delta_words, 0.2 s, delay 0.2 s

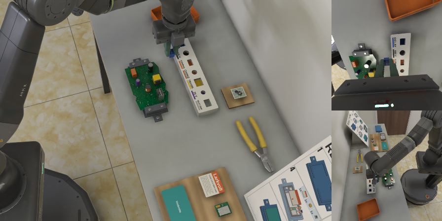R 44 1018 783, -3 100 -1, 95 3 31, 14. Camera 1091, 2 87 50, 100 -3 0

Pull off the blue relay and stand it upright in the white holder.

R right 32 down 12 away 55 tipaway 0 close 14
